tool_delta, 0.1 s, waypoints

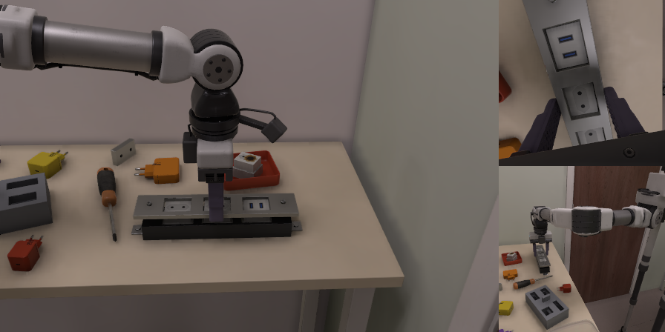R -43 420 572, -1 100 1, 6 1 -100, 52. Base. Camera 474, 1 53 85, 100 -2 0

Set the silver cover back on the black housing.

R500500510500500501490 B500500500
